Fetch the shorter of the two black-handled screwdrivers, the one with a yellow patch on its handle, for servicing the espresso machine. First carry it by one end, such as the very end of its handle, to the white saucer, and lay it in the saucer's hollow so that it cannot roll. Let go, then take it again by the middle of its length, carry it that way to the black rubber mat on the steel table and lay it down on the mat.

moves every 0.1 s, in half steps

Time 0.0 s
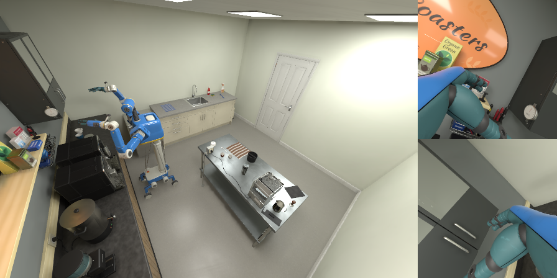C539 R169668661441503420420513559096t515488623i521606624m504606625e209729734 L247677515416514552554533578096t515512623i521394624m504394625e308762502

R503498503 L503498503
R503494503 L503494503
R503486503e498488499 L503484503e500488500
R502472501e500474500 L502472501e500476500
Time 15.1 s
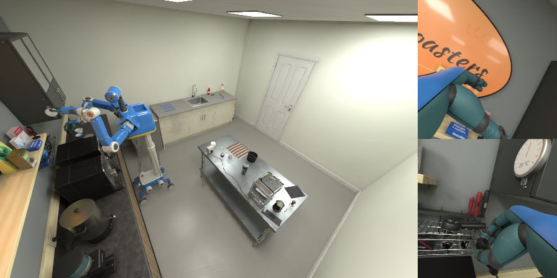C539 R154733547466575443410456497018t515529624i521562625m504562625e157697650 L237634491414514549550532580096t515512623i521394624m504394625e299719481

R476582572522472509500e500522596
R475582570522472509500e507520594
R475584568525472508500e511520587
R478584565525472508500e515518574
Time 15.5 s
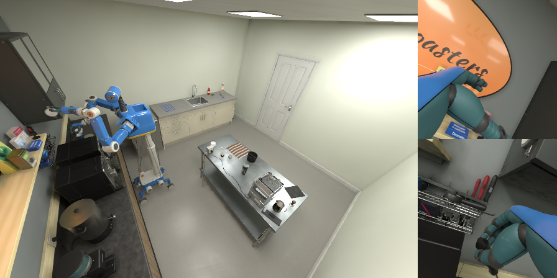C539 R149751560471582450416453472018t515529624i521562625m504562625e158702669 L237634491414514549550532580096t515512623i521394624m504394625e299719481

R481588561527472508500
R485592556526472510500
R489594551528474511500
R493596544528476513500e502520520
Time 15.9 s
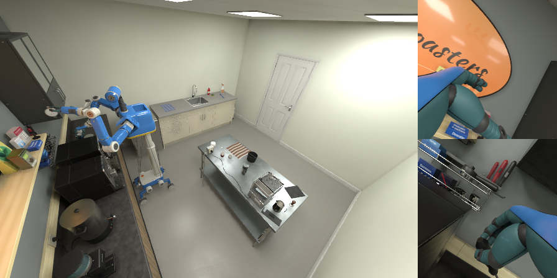C539 R146770572474588461427456448018t515529624i521562625m504562625e160706680 L237634491414514548550532580096t515512623i521394624m504394625e299719481

R497598539528476513500
R500600535528476513500
R503602532527476514500
R507604531527476514500e491536483
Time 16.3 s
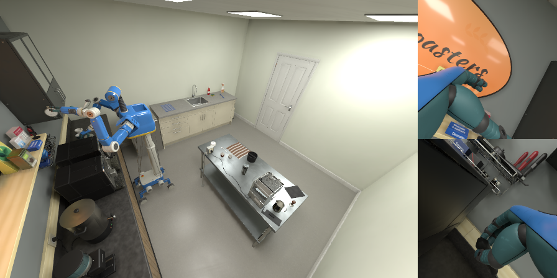C539 R145791579472592473441461429018t515529624i521562625m504562625e160712681 L237634491414514548550532580096t515512623i521394624m504394625e299719481

R510604528526476516500e489542474
R511606524526476516500e487544467
R515608521526476518500
R515608519526478518500
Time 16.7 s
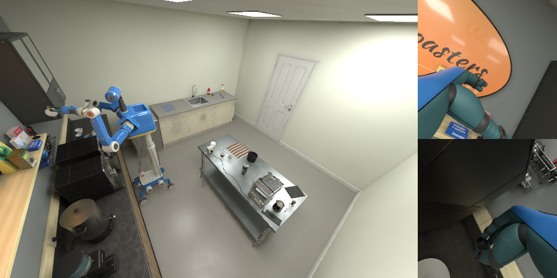C539 R147813585464592485458470414018t515529624i521562625m504562625e158721675 L237634491414514548550532580096t515512623i521394624m504394625e299719481

R516608517526478518500e492558456
R516600515524480518500e496558457
R517590513520482517500e499554456
R515574511517484513500
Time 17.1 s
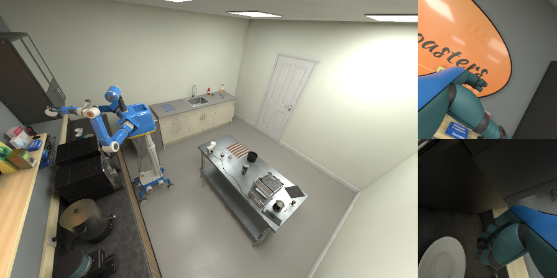C539 R149834588455589495474481405018t515529624i521562625m504562625e157733667 L237634491414514548550532580096t515512623i521394624m504394625e299719481

R512558508514488510500
R510546507510490507500
R509534505507494506500
R507518504505496504500
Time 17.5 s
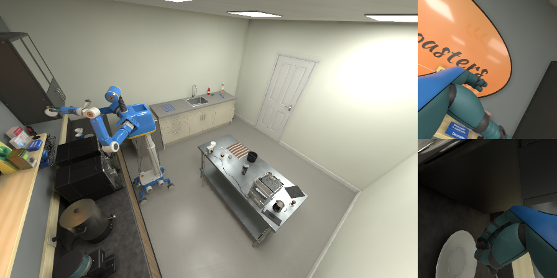C539 R151845589450586498482487402018t515529624i521562625m504562625e158740663 L237634491414514548550532580096t515512623i521394624m504394625e299719481

hold
hold
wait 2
R500496500
R501498498
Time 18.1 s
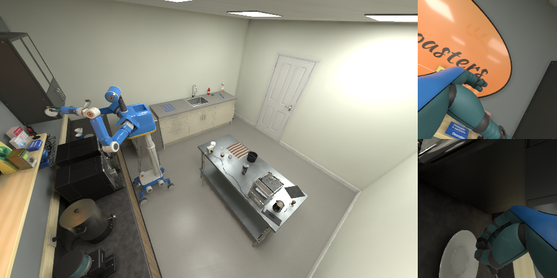C539 R151845589449586499483489402018t515529624i521562625m504562625e158741662 L237634491414514548550532580096t515512623i521394624m504394625e299719481

hold
hold
hold
R499514502
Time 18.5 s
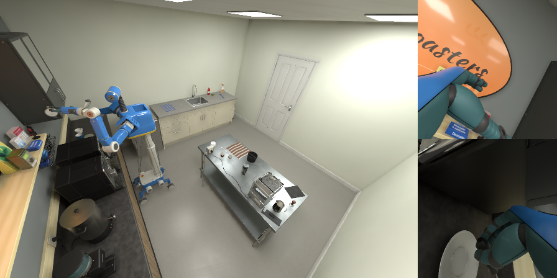C539 R151846588449586499483488402018t515529624i521562625m504562625e158741662 L237634491414514548550532580096t515512623i521394624m504394625e299719481

R498532501498500501500e506526487
R498542501
R498542501
R498538501
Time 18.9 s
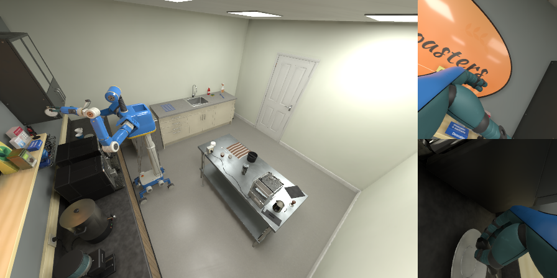C539 R151854588449586498483488402018t515529624i521562625m504562625e159747660 L237634491414514548550532580096t515512623i521394624m504394625e299719481

R499534502
R499526502
R499520502
R499514502
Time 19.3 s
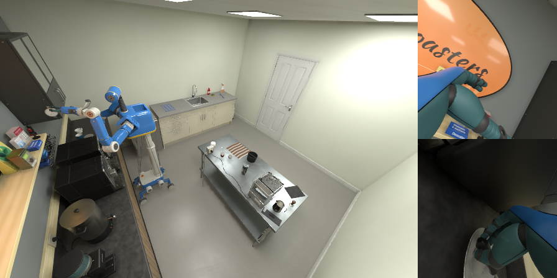C539 R150860588449586498483487402018t515529624i521562625m504562625e161752658 L237634491414514548550532580096t515512623i521394624m504394625e299719481

R499510502
hold
hold
hold
R501498502t500508498i500495498m500497499
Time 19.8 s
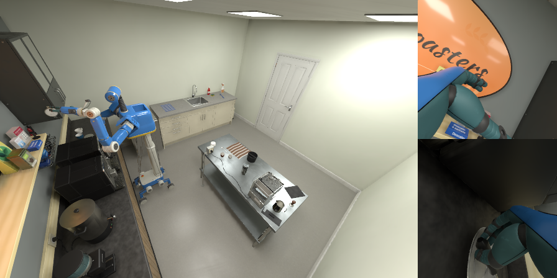C539 R150861588449586498483487402018t515529624i521562625m504562625e162753658 L237634491414514548550532580096t515512623i521394624m504394625e299719481

Rt500501500i500499500m500499500
Rt500498500i500502500m500502500
Rt500496500i500504500m500504500
Rt500495500i500507500m500508500
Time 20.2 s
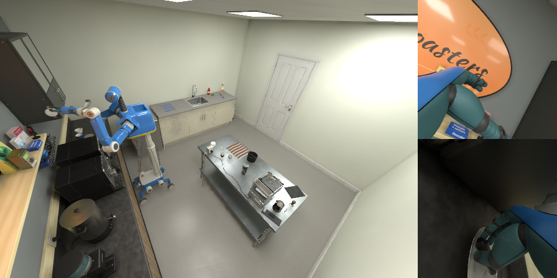C539 R150861588449586498483487402024t515526624i521565625m504565625e162754658 L237634491414514548550532580096t515512623i521394624m504394625e299719481

Rm500506500
Rt500499500
hold
R499488502t500497500i500504500m501504500e495490494
R499474502e490478497
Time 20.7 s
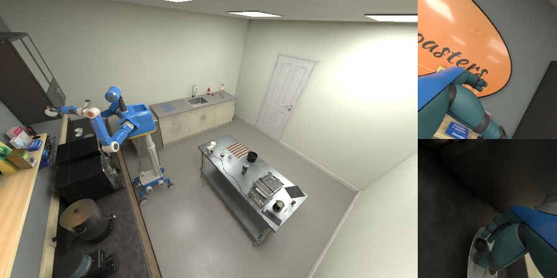C539 R150861588449586498483487402032t515523624i521570625m504571625e161753658 L237634491414514548550532580096t515512623i521394624m504394625e299719481

R495458503
R486450506m500501500
R466454509498498501500
R450472512496498501500
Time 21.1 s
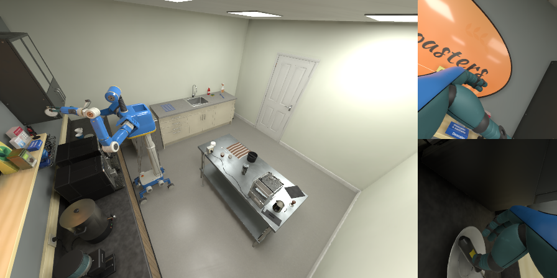C539 R147852588449586497483487402038t515520624i521573625m504574626e159746661 L237634490414514548550532580096t515512623i521394624m504394625e299719481

R445488515496500501500
R450496512496500501500e500494508
R466498509
R484498506
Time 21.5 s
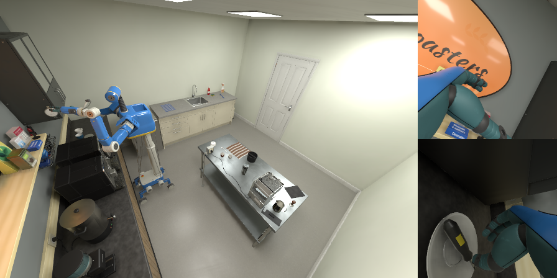C539 R137851590448585495484484403038t515520624i521573625m504574626e159744663 L237634491414514548550532580096t515512623i521394624m504394625e299719481

hold
hold
R502496501
R502500501
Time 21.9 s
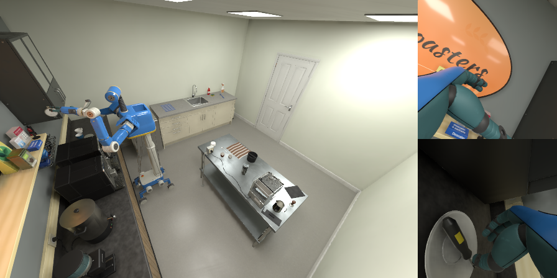C539 R136851591448585495484484403038t515520624i521573625m504574626e159744664 L237634491414514548550532580096t515512623i521394624m504394625e299719481

R502512501
R504526499
R504532499
R504532499500502500500
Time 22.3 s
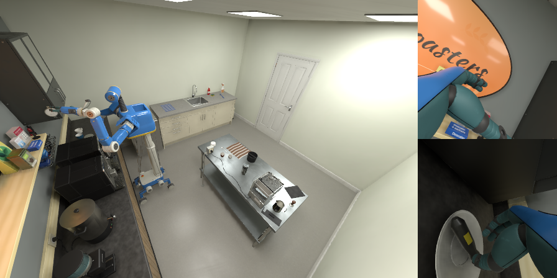C539 R137857590448585495484484403038t515520624i521573625m504574626e160748662 L237634491414514548550532580096t515512623i521394624m504394625e299719481

R504528501
R504524501e507520485
R504518501
R502512501
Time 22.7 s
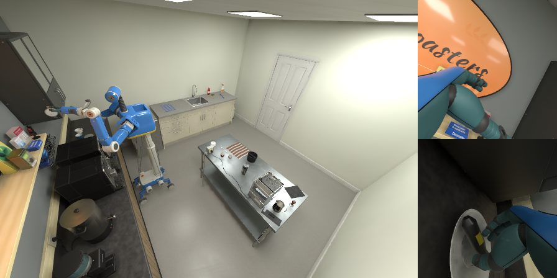C539 R137862590448585495483484403038t515520624i521573625m504574626e161752660 L237634491414514548550532580096t515512623i521394624m504394625e299719481

hold
hold
hold
Rt500505500i500495500m500495500
hold
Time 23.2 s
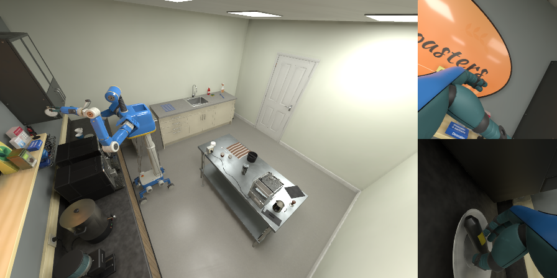C539 R137862590448585495483484403034t515522624i521571625m504571626e162753660 L237634491414514548550532580096t515512623i521394624m504394625e299719481

Ri500495500m500495500
Rt500504500i500495500m500494500
Rt500503500i500495500m500495500
Rt500503500i500495500m500494500
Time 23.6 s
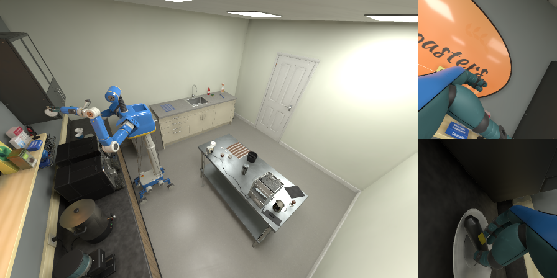C539 R137862590448585495483484403023t515527624i521565625m504565626e162753660 L237634491414514548550532580096t515512623i521394624m504394625e299719481

Rt500504500i500495500m500494500
Rt500504500i500495500m500494500
Rt500499500i500499500m500494500
Rm500497500
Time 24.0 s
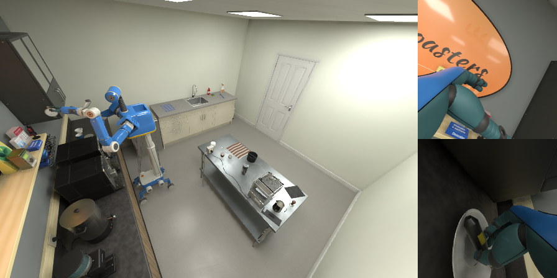C539 R137862590448585495483484403018t515527625i521562626m504559626e162753660 L237634491414514548550532580096t515512623i521394624m504394625e299719481

Rt500506499i500496499m500499499
Rt501513497i500493498m500499498
Rt501516496i500491497m500497498
hold
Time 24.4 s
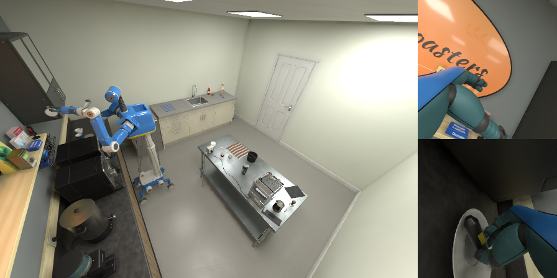C539 R137862590448585495483484403016t515529624i521561625m504559625e162753660 L237634491414514548550532580096t515512623i521394624m504394625e299719481

R501490502i499490497m500495498
R501474502
R501456502
R502440501
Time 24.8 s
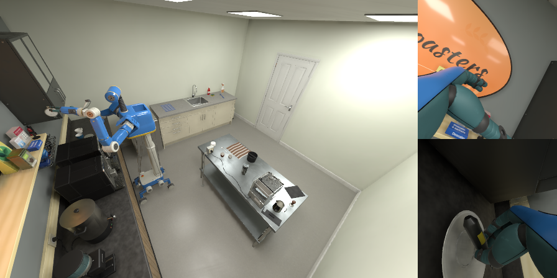C539 R137857590448585495483484403015t515529624i521561626m504558625e161750661 L237634491414514548550532580096t515512623i521394624m504394625e299719481

R500426506e482440518
R502412515e482426526
R505408533e487420542
R510410551e497422560
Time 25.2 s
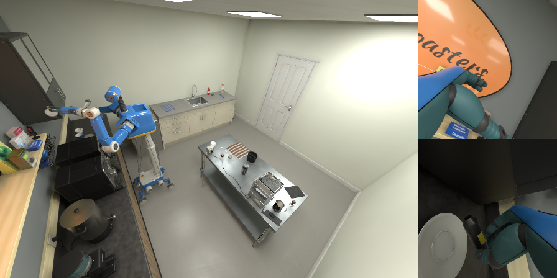C539 R138840594448585495483484403015t515529624i521561626m504558625e157736667 L237634490414514549550532580096t515512623i521394624m504394625e299719481

R512418571
R514426579
R513436581
R511444574
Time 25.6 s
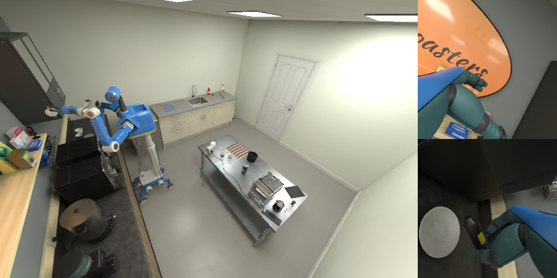C539 R140826609448585495483484403015t515529624i521561626m504558625e161723683 L237634491414514548550532580096t515512623i521394624m504394625e299719481

R510452564
R508462550
R507474533
R503486518e507484511
